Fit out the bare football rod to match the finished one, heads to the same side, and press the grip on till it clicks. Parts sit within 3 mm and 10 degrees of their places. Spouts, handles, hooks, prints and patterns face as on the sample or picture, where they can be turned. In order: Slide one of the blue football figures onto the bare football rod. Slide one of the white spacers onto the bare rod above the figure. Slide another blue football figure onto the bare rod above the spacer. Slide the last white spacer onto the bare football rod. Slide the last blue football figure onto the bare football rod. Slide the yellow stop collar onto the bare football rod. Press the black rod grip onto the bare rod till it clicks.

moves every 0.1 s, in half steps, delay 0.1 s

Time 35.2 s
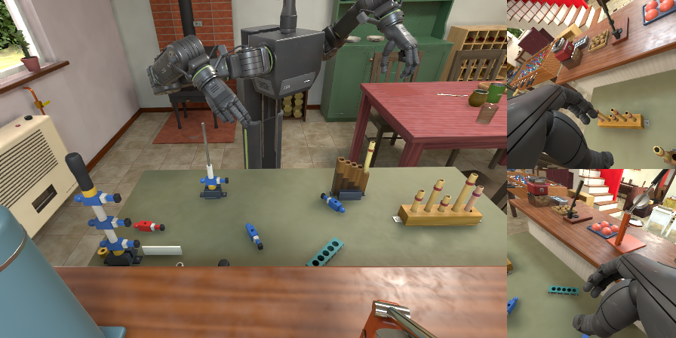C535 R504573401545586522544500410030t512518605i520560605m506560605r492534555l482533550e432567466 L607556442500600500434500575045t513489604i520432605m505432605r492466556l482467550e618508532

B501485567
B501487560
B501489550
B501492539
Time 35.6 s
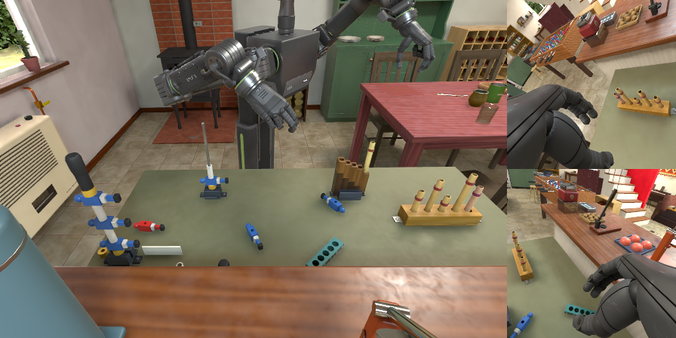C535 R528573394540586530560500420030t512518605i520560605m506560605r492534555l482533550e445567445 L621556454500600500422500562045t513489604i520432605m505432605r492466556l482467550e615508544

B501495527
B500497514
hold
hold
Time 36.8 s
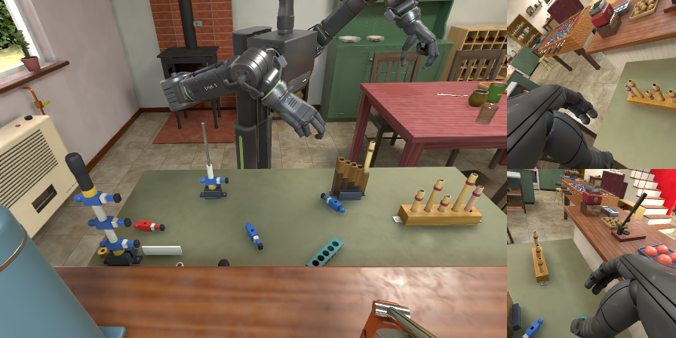C535 R539580395533587537574500433042t512512605i520566605m506567605r492534555l482533550e451567438 L624556458500600500419500558045t513489604i520432605m505432605r492466556l482467550e614508548

R554568515497458501500
R556568516499458502500
R555568518500458500500
R555566518498458499500
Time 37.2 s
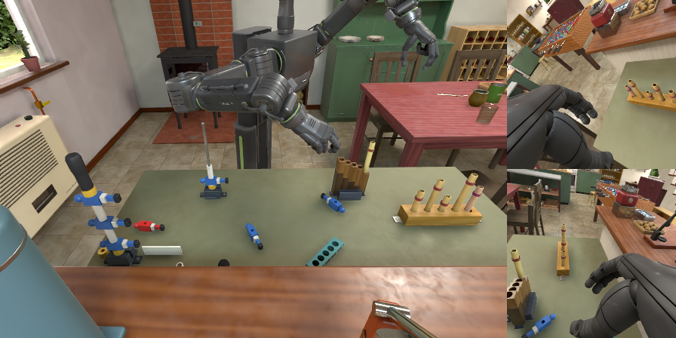C535 R548592397522587544589500454043t512511605i520567605m506567605r492534555l482533550e458565431 L625556458500600500418500558045t513489604i520432605m505432605r492466556l482467550e614508548

R558566517498456499500
R558566517498456499500
R558566517498456499500
R555566518497458501500
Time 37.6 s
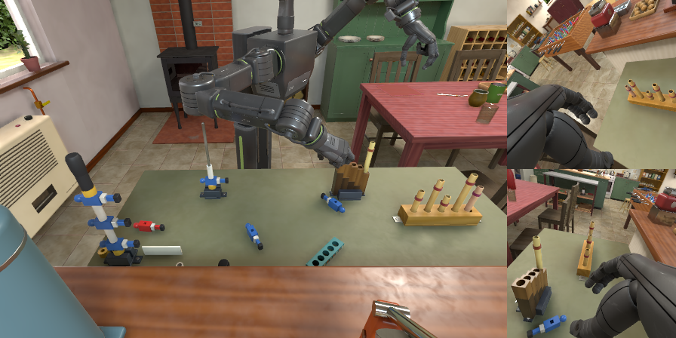C535 R557603400511587548597500477043t512511605i520567605m506567605r492534555l482533550e466564425 L625556458500600500418500558045t513489604i520432605m505432605r492466556l482467550e614508548

R555566518497458501500
R554568517498458499500
R553570519498456499500e596508465
R550572520498456499500
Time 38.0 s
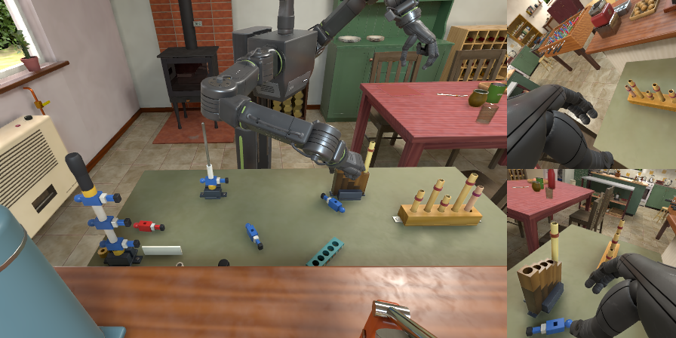C535 R567617403497587548600500506043t512511605i520567605m506567605r492534555l482533550e484565417 L625556458500600500418500558045t513489604i520432605m505432605r492466556l482467550e614508548

R546572518498458499500
R541576521498458499500
R535578520498458499500
R528580522498458499500
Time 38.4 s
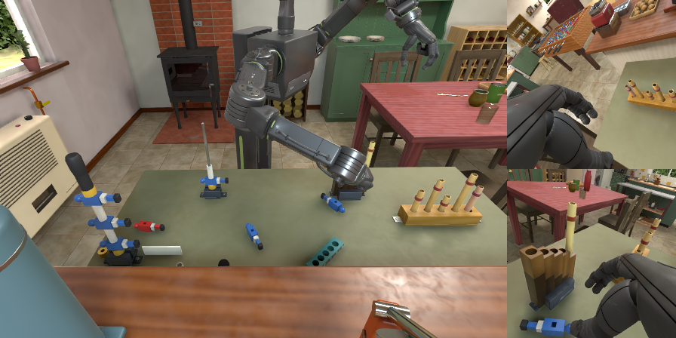C535 R575631405484588546595500532043t512511605i520567605m506567605r492534555l482533550e501570414 L625556458500600500418500558045t513489604i520432605m505432605r492466556l482467550e614508548

R520578521498458499500
R510568519496464499500
R504554517496472499500e553528506
R500532511498484499500e535514505
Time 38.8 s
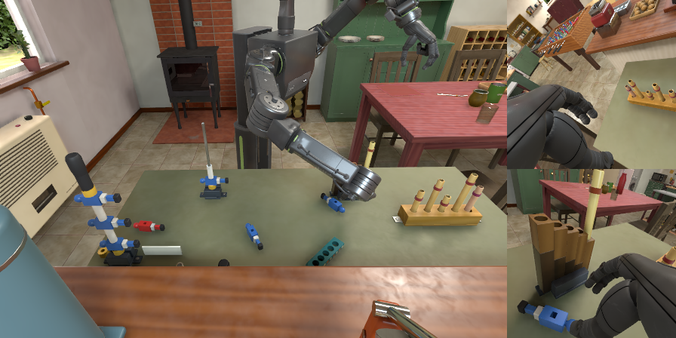C535 R577642408476588541586500551043t512511605i520567605m506567605r492534555l482533550e512575414 L625556458500600500418500558045t513489604i520432605m505432605r492466556l482467550e614508548

hold
hold
hold
hold
R490508515
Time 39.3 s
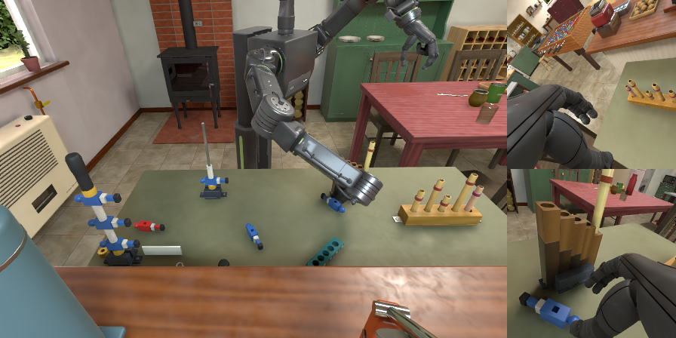C535 R577645409474588539583500556043t512511605i520567605m506567605r492534555l482533550e515577415 L625556458500600500419500558045t513489604i520432605m505432605r492466556l482467550e614508548

R481522525
R476536533
R475542535
R479544532
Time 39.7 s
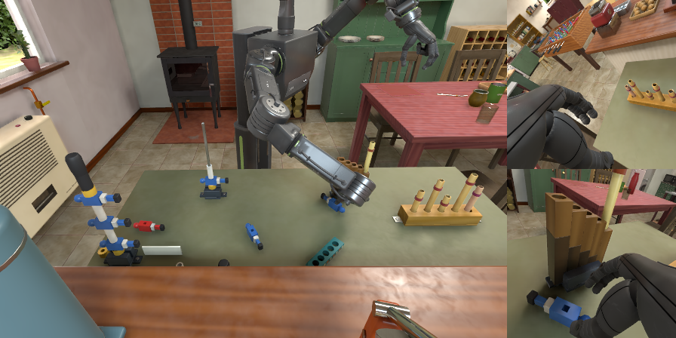C535 R574650412474588539583500556043t512511605i520567605m506567605r492534555l482533550e512578415 L625556458500600500419500558045t513489604i520432605m505432605r492466556l482467550e614508548

R483540528t500504500i500497500m500498500
R487532521t500506500i500495500m500495500
R492524514t500506500i500495500
R494514509t500505500i500495500m500495500
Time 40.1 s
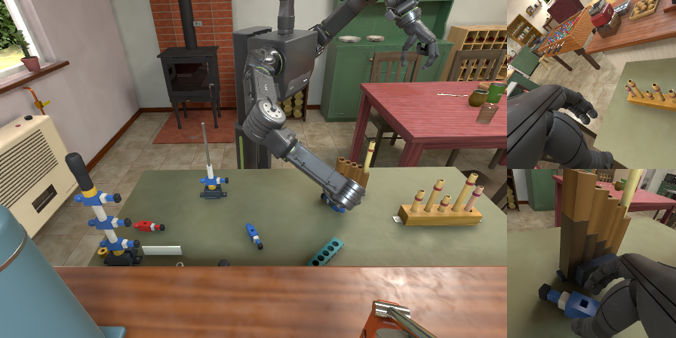C535 R571657417474588539583500555035t512516605i520563605m506563605r492534555l482533550e510581415 L625556458500600500418500558045t513489604i520432605m505432605r492466556l482467550e614508548

Rt500505500i500495500m500495500
R499500504t500505500i500495500m500495500
Rt500505500i500495500m500495500
Rt500505500i500495500m500495500
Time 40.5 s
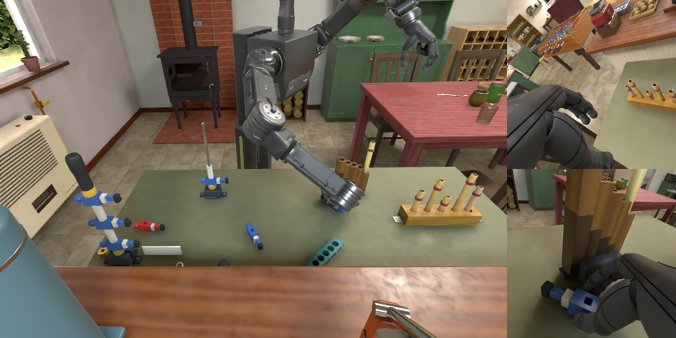C535 R571658417474588539583500555023t512522605i520557605m506558605r492534555l482533550e510582415 L625556458500600500419500558045t513489604i520432605m505432605r492466556l482467550e614508548

Rt500505500i500495500m500495500
Rt500506500i500494500m500495500
Rt500504499i500498500m500499500
Rt501511496i499496498m499497498r500500499l500500499
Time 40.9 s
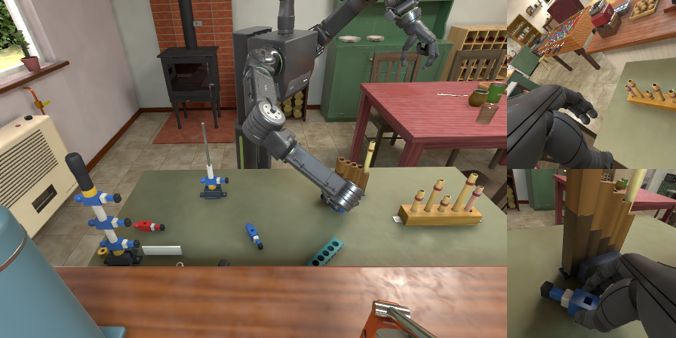C535 R571658417474588539583500555018t512523606i520554606m506554606r492534555l482533550e510582415 L625556458500600500419500558045t513489604i520432605m505432605r492466556l482467550e614508548

Rt502518494i499493497m499494497r500500497l500500498
Rt502519493i499491496m499492496l501500498
R499494504t502518494i499490497m500491497l501501498
R497476503r500500498l501501498
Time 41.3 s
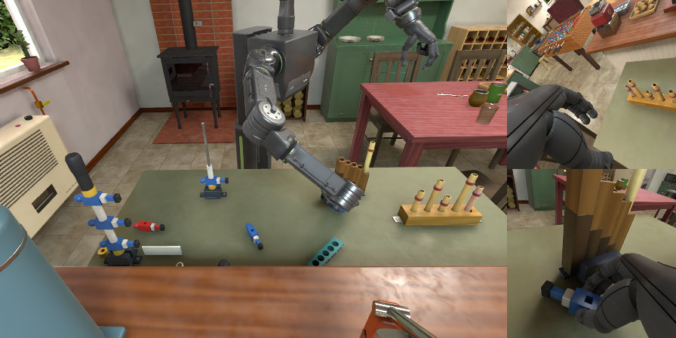C535 R571658417474588539583500555016t512526604i520554605m505554605r492534552l482533547e509582415 L625556458500600500419500558045t513489604i520432605m505432605r492466556l482467550e614508548

R490452504r500500498
R478424506r500500498l500500498e458456492
R464402509e438444495
R452390513r499500498l500500498
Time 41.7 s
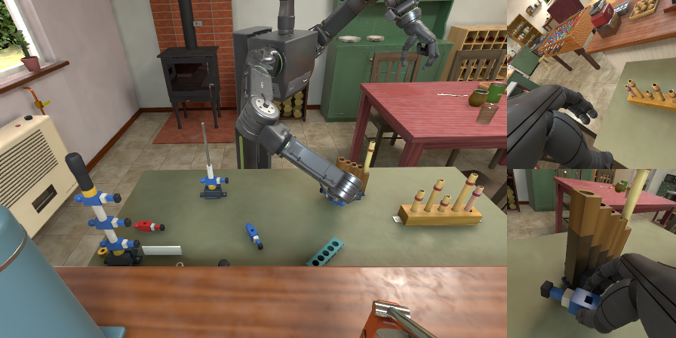C535 R568647417474588539583500555016t512525604i520554605m506554605r492534550l482534545e502575414 L625556458500600500419500558045t513489604i520432605m505432605r492466556l482467550e614509548

R445386519
R447384526
R451384532r500501499l500501499
R461382538
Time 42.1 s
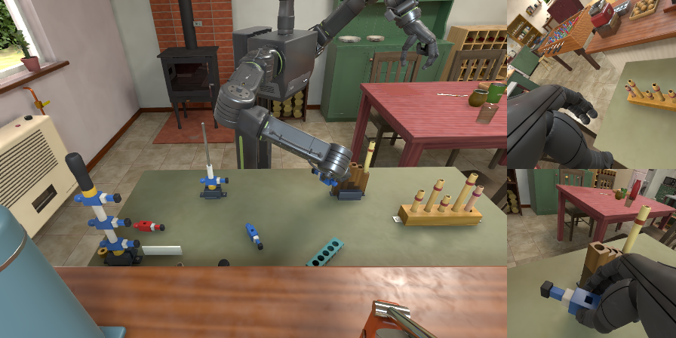C535 R559627421475589539583500555016t512525604i520554605m506554605r491534549l482534544e487567416 L625556458500600500419500558045t513489604i520432605m505432605r492466556l482467550e614508548

R472382545
R484380552
R496382554r500501499
R507384559
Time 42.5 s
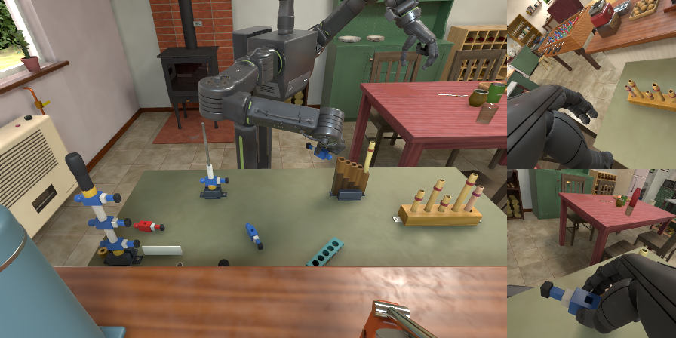C535 R555607429474589539583500555016t512525604i520554605m506554605r492535548l482535543e478564419 L625556458500600500418500558045t513489604i520432605m505432605r492466556l482467550e614509548

R517386560
R525388562e522472494
R529388561e529462492
R528390559e533452492
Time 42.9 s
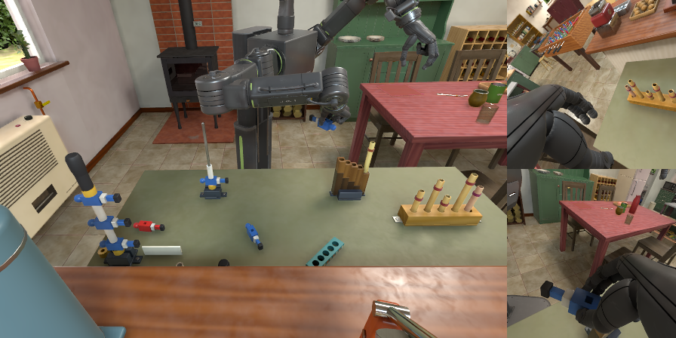C535 R558589438474589539583500555016t512525604i520554605m506554605r492535547l482535543e479561419 L625556458500600500418500558045t513489604i520432605m505432605r492466556l482467550e614508548

R523394556e530450495
R514408546e524450499
R506430535500500500500e514454503
R501456520
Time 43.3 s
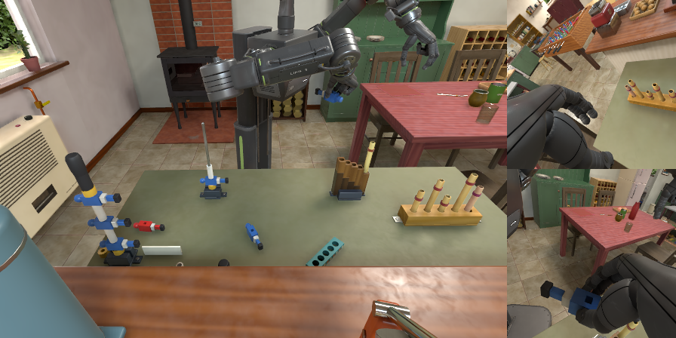C535 R562571447474588539583500556016t512525604i520554605m506554605r492535547l482535543e484551418 L625556458500600500418500558045t513489604i520432605m505432605r492466556l482467550e614508548

hold
hold
hold
R499500504
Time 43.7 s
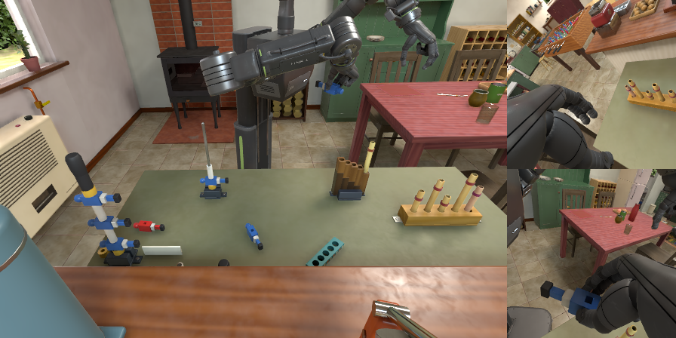C535 R562568448474588539583500556016t512525604i520554605m506554605r492535547l482535543e484549418 L625556457500600500419500558045t513489604i520432605m505432605r492466556l482467550e614508548

hold
B500500496
B500499489
B499497480
B498496473
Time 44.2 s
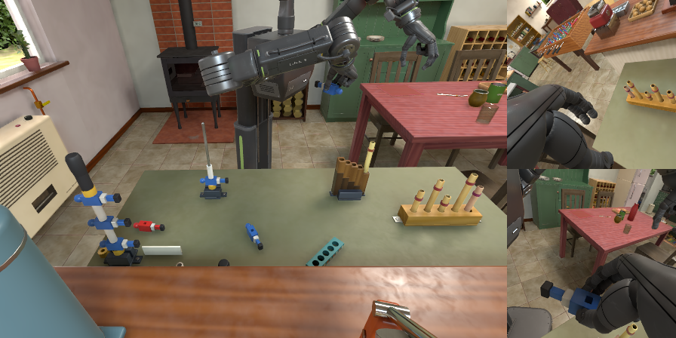C535 R561568447474588539584500554016t512525604i520554605m506554605r492535547l482535543e482549419 L624556456500600500419500559045t513489604i520432605m505432605r492466556l482467550e614508546

B498495465
B498495458
R500498504t503517494i498490497m499491496r500501499 B498494451
B498493445
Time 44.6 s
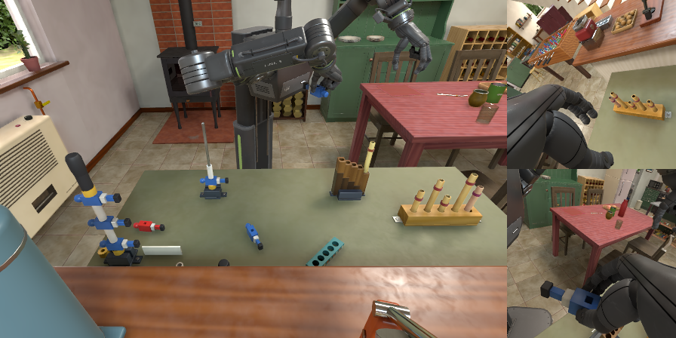C535 R546568442479588542590500544016t512525604i520554605m506554605r492535547l482535543e462549425 L610556443500600500427500569045t513489604i520432605m505432605r492466556l482467550e611508532

B497492439
B497491434
B496491430
B496491426
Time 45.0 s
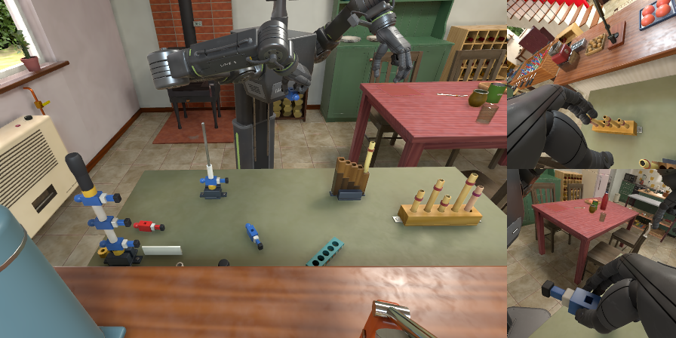C535 R527568438487588545596500528016t513525604i520554605m505554605r492536547l482535543e443549433 L590556429500600500439500580045t513489604i520432605m505432605r492466556l482467550e606508518

B496490423
B496489420
B496489418
B496490418
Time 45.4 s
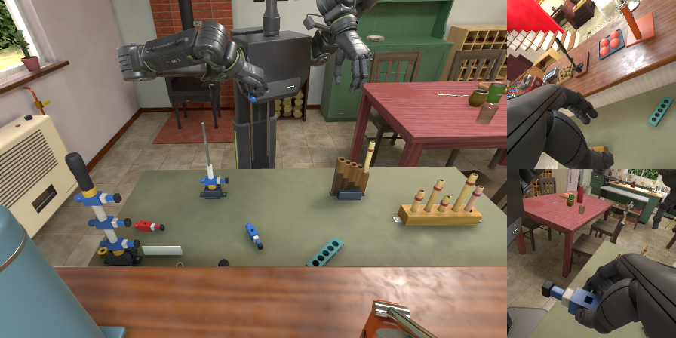C535 R499568438497588547600500505016t513525604i520554605m505554605r492536547l482535543e416549452 L557556414500600500460500591045t513489604i520432605m505432605r492466556l482467550e594508497

B496490418
B496490419
B496490420
B496490422
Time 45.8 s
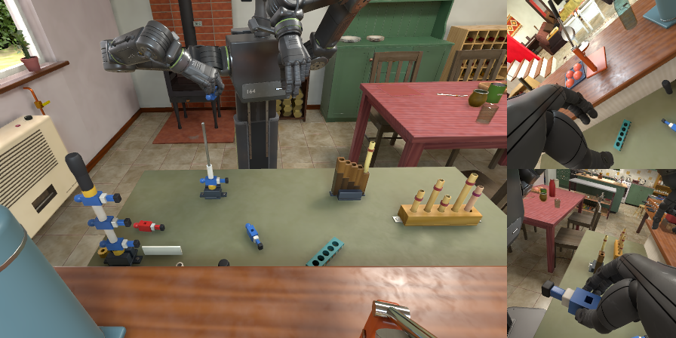C535 R465568446511588546597500477016t513525604i520554605m505554605r492536547l482535543e388549487 L515556407500600500487500599045t513489604i520432605m505432605r492466556l482467550e571508475

B496490426
B496491430
B497492434
Rt501517495 B497492439
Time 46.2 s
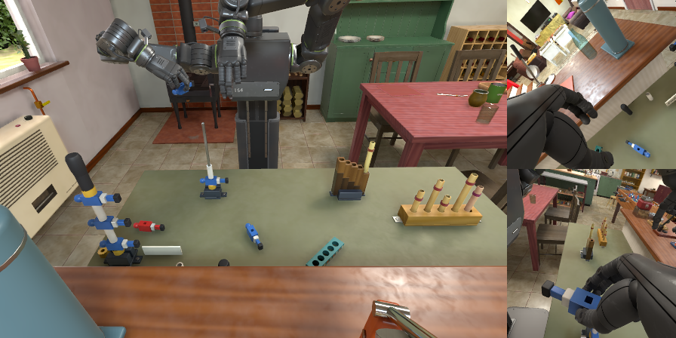C535 R441568460521588542590500456016t513525604i520554605m505554605r492536547l482535543e375549516 L481556411500600500509500600045t513489604i520432605m505432605r492466556l482467550e551508464

B497493445
B497494452
B498495458
B499495465
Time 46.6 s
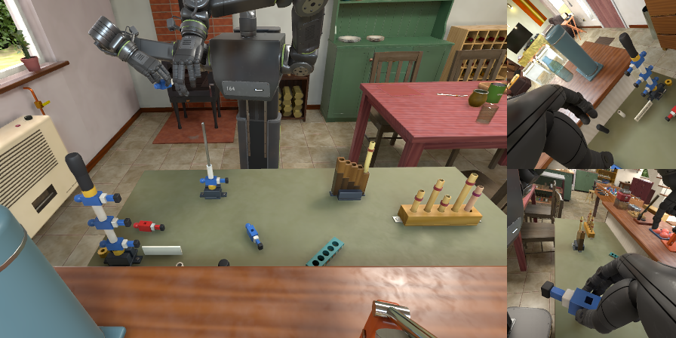C535 R426568472527588538582500442016t512525605i520553605m505554605r492536547l482535543e370549537 L457556418500600500525500597045t513489604i520432605m505432605r492466556l482467550e537508459

B499496473
B499498481
B500499489
hold
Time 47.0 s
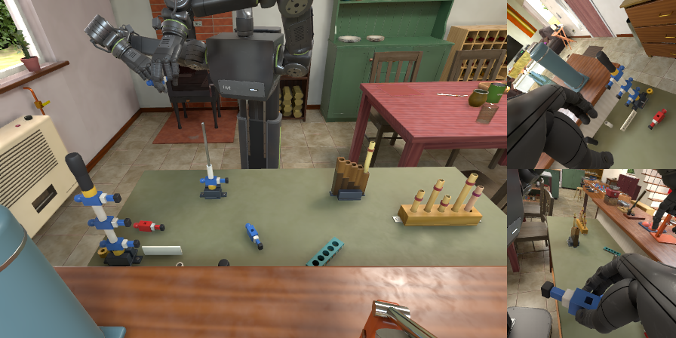C535 R420568479530588536577500436016t512525605i520553605m505554605r492536547l482535543e369549546 L447556422500600500532500595045t513489604i520432605m505432605r492466556l482467550e530508458

hold
hold
hold
hold
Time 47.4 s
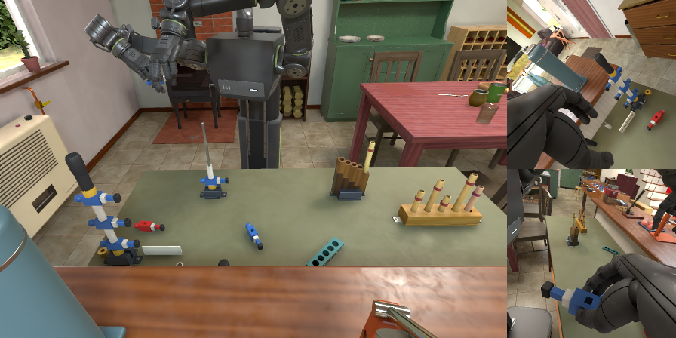C535 R420568479530588536577500436016t512525605i520553605m505554605r492536547l482535543e369549546 L447556422500600500532500595045t513489604i520432605m505432605r492466556l482467550e530508458

R503500503 L503500503
R504508501e501508498 L504508501e498512499
R504522501e501522498 L504522500e498526499
R504538501e499540497 L504538500e496542499
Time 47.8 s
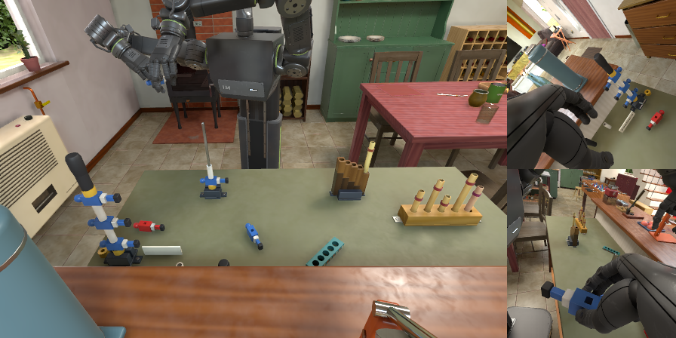C535 R420569479530588536577500436016t512525605i520553605m505554605r492536547l482535543e369551546 L447557422500600500532500595045t513489604i520432605m505432605r492466556l482467550e530510458

R502550501e499550497 L502552501e497552497
R502560501e498556499 L501560503e497556497
R502560501e500554500 L503560503e497556497
R504556501e501552498 L504556501e499554497
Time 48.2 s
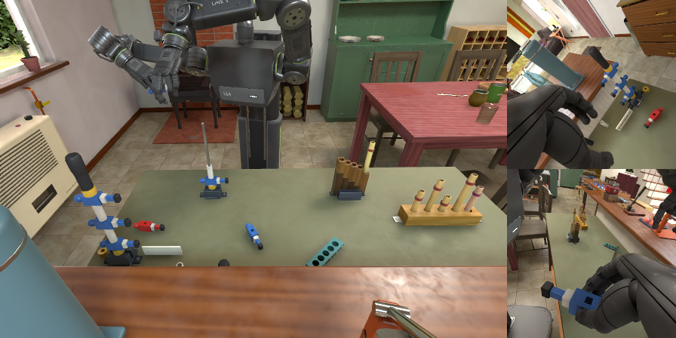C535 R420577479530588536577500436016t512525605i520553605m505554605r492536547l482535543e369557546 L447565422500600500532500595045t513489604i520432605m505432605r492466556l482467550e530517457

R504550501e501550498 L504550501e499552497
R504548501e501550498 L504548501e498552499
R504548501e501552498 L504550501e498554499
R502550501e501552498 L504550501e498554499
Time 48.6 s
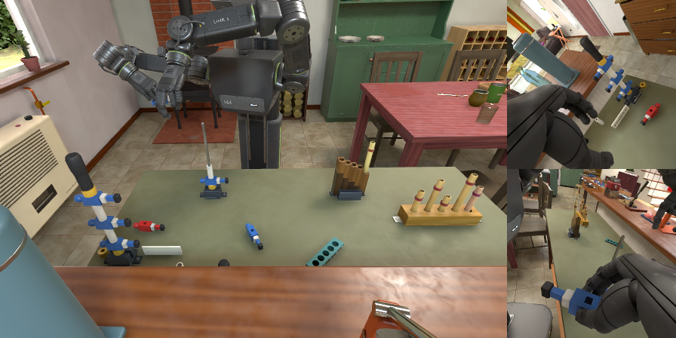C535 R420588479530588536577500436016t512525605i520553605m505554605r492536547l482535543e369569546 L447576422500600500532500595045t513489604i520432605m505432605r492466556l482467550e530528457

R502548501e501550498 L503548503e498554499
R502548501e501550498 L503548503e498554499
R504546501e501552498 L504546501e498554499
R504538501e501548496 L504538501e497552501
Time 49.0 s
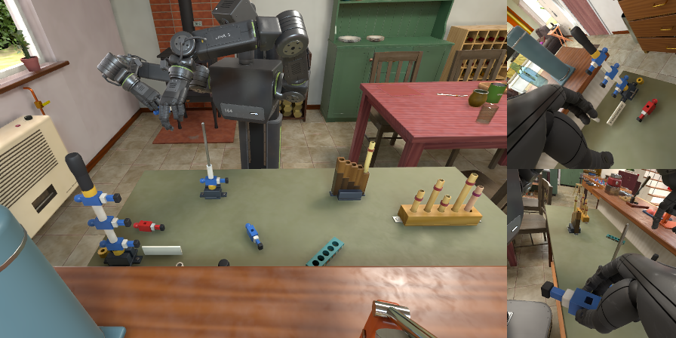C535 R420597479530588536577500436016t512525605i520553605m505554605r492536547l482535543e369578546 L447585422500600500532500595045t513489604i520432605m505432605r492466556l482467550e530537457

R504524501e501534496 L502524501e497536501
hold
L504502501
hold
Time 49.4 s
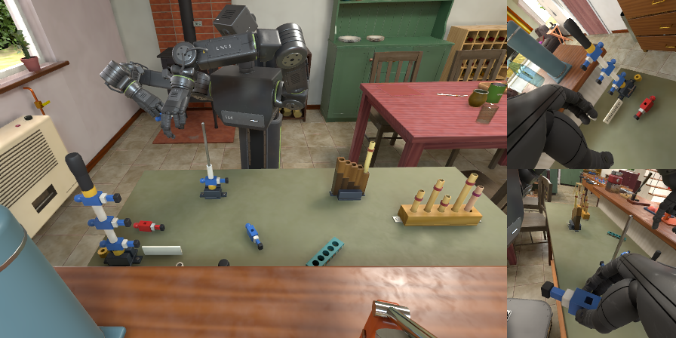C535 R420601479530588536577500436016t512525605i520553605m505554605r492536547l482535543e369582545 L447589422500600500532500595045t513489604i520432605m505432605r492466556l482467550e530542458

hold
Rt501518494m500492497
hold
R507496494500504500500 L506506491501498503500t500499500i500501500
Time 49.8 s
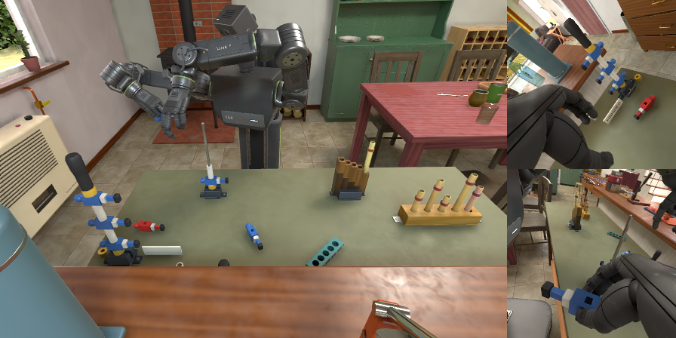C535 R420601479530588536577500436016t512525605i520553605m506554605r492536547l482535543e369582545 L447589422500600500532500595045t513489604i520432605m505432605r492466556l482467550e530542458

R516488483500510500500 L511520477502492507500t500494500i500503500m500503500r500500499
R527476465500518500500 L521536452504486512500t500498500i500502500m500502500
R537462446500528500500 L531550428506480517500t500496500i500502500
R541452430500536500500 L538558410505476521500t500490499i500505500m500505499r500500498l501499499
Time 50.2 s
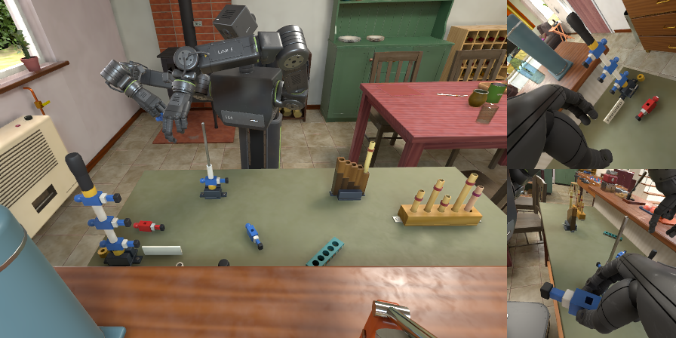C535 R422600476532588535573500432016t512525605i520553605m506554605r492536547l482535543e369581544 L448592418497600501529500596040t513486604i520434605m505434605r492466555l482467550e532543456

R542444422500540500500 L543560403505474526500t500498500i500501500m500501500r500500501l501500500e530538462
R541440417498542499500 L544560399502472527500t500502500r500500501l500500501
R541438417498542499500e527440453 L546558400502472527500m500499501
R541436417498544499500 L547560398500472526500
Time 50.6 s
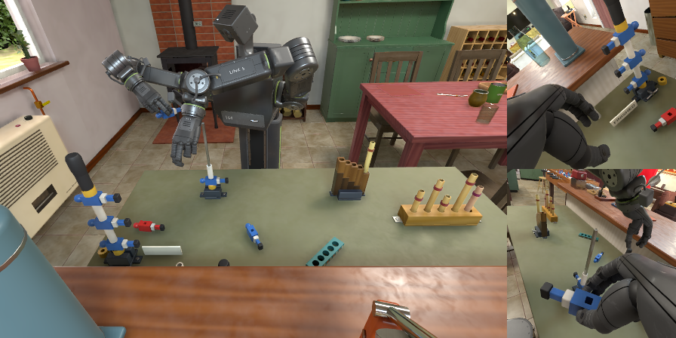C535 R429589461539588526554501416016t512525605i520553605m506554605r492536547l482535543e373571533 L455604399480598503512500599035t513483604i520436605m505435605r492466556l482467550e538552447

R543438418498544499500 L547560398500472526500
R548442418498544499500 L545562397499472525500e523566459
R555448421497542501500 L544564399497472525500e518572460
R567458428497542501500t503518494 L541570402496472526500
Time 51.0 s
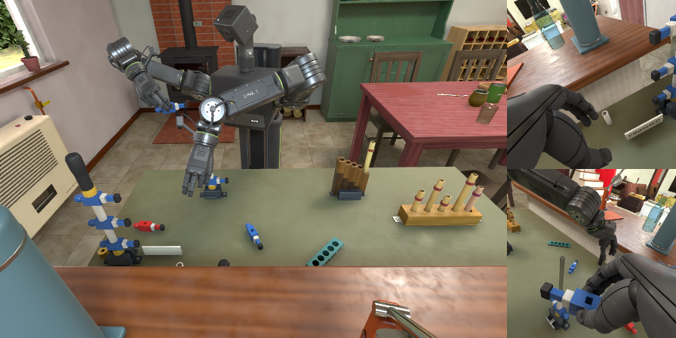C535 R437579446545588515531501405016t511525605i520553605m506554605r492536547l482535543e380559525 L462615381465594499495499600037t513485604i520436605m505435605r492466556l482467550e543563441

R581474437498542499500 L537576407496472526500e507582466
R585490454498540499500 L528582414494470526500e497584471
R578506473498534499500 L517592425492470525500e481586473
R556512490498524499500 L506590442491474522500e475576481
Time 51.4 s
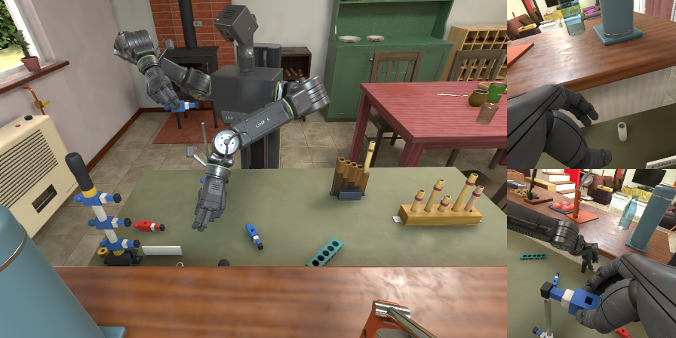C535 R450575434547588504507500400016t512525605i520553605m506554605r492536547l482535543e390548520 L467628364452587490478499598038t513485604i520435605m505435605r492466556l482467550e543576435

R530508499 L495582464493480519500e470562488
L491558484495486513500
L491532494497492507500
hold
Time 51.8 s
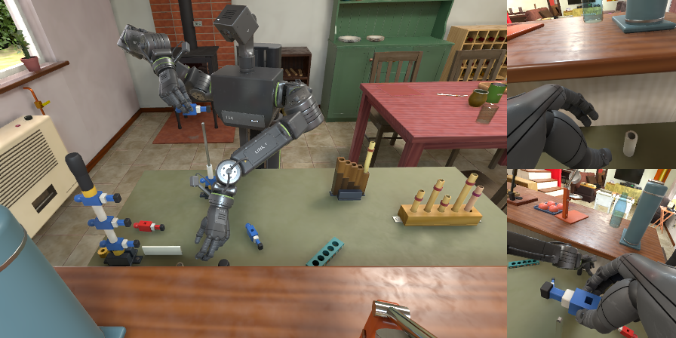C535 R456576433547588499499500400016t512525605i520553605m506554605r492536547l482535543e393546519 L467641357445582481467500594038t513485604i520435605m505435605r492466556l482467550e539585434

hold
R501500503
hold
hold
hold
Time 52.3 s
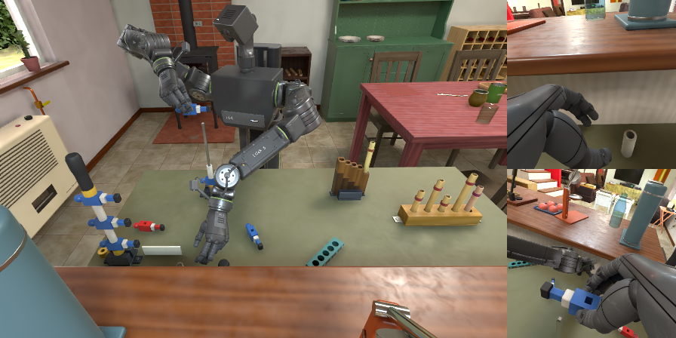C535 R456577433547588499499500400016t512525605i520553605m506554605r492536547l482535543e392546519 L466642357445581480466500594038t513485604i520435605m505435605r492466556l482467550e539585434

hold
R499500502 L500496504
hold
L499498502
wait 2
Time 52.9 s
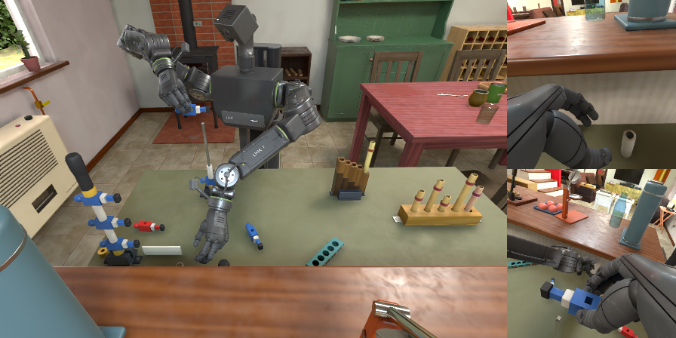C535 R456577433547588499499500400016t512525605i520553605m506554605r492536547l482535543e392546519 L466642357445581480466500594038t513485604i520435605m505435605r492466556l482467550e539585434

R513500505500502500500
R525502508
R534506511501504498500t504518494 L503498503
R539512511501504496500e519482497
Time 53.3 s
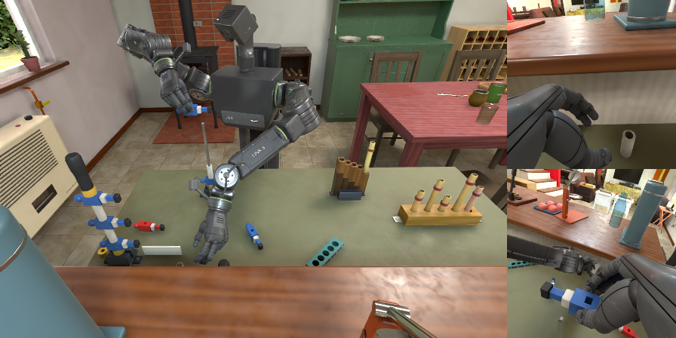C535 R458577434547588499498500400016t512525605i520553605m506554605r492536547l482535543e394545519 L466642357445581480466500594038t513485604i520435605m505435605r492466556l482467550e539585434

R532522511502504494500
R525528508501504496500
R515526506
R507522505
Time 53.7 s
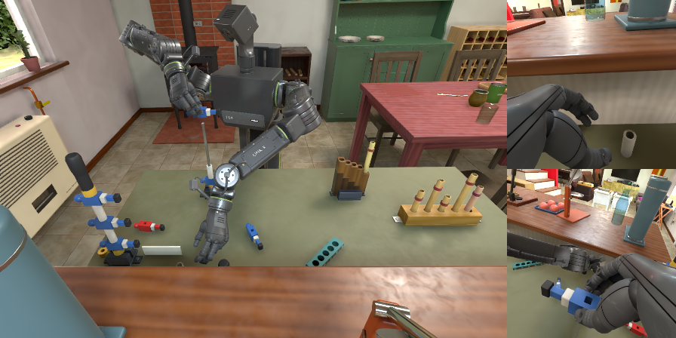C535 R463581435549587499496501400016t513525605i520553605m506553605r492536547l482535543e396542519 L466642357445581480466500594038t513485604i520435605m505435605r492466556l482467550e539585434

R503520503
R501516503
R501516503
R501514503
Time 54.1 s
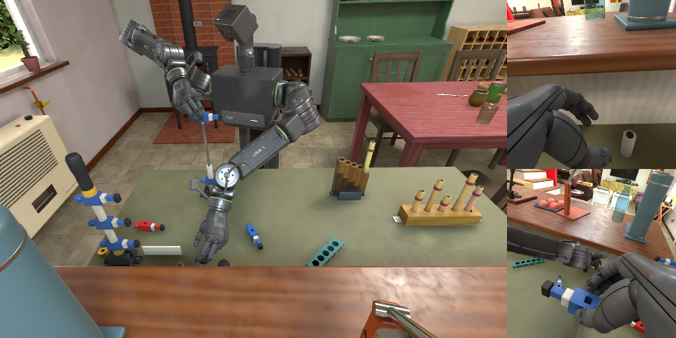C535 R464584435550587498495501400016t513525605i520553605m506553605r492536547l482535543e396543519 L466642357445581480466500594038t513485604i520435605m505435605r492466556l482467550e539585434

R501514503
R501514503t501518494
hold
hold
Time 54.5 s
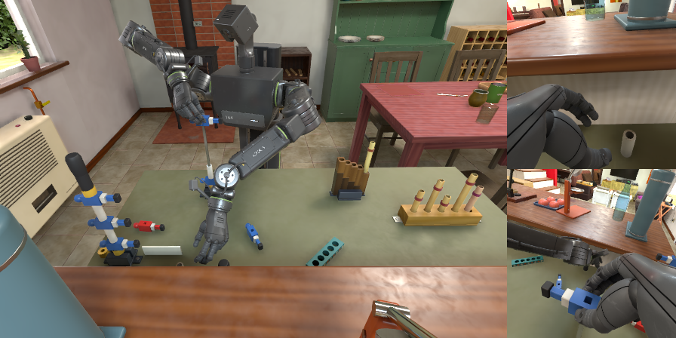C535 R464587435550587499495501400016t513525605i520553605m506553605r492536547l482535543e396543519 L466642357445581480466500594038t513485604i520435605m505435605r492466556l482467550e539585434

R501500503
hold
hold
R501516503t502516495i499492497m499493497 L486508497
